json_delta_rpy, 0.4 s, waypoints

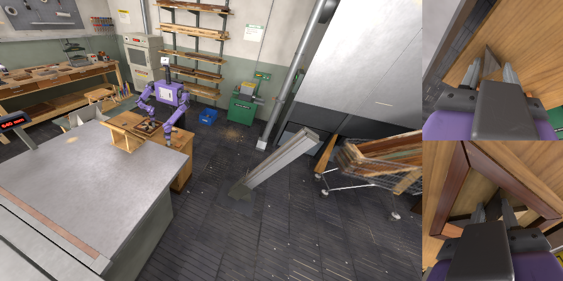R 481 53 44, 0 0 -100, 71 70 0, 37. L 642 378 27, 0 0 -100, -85 -53 0, 49. Base. Camera 1637 1173 1115, -73 -24 -64, -39 92 10

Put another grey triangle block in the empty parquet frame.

{"right": {"position": {"x": -0.5, "y": -0.3, "z": -0.8}, "grip": 0.53}, "left": {"position": {"x": -0.1, "y": 0.2, "z": 0.0}, "grip": 0.29}}
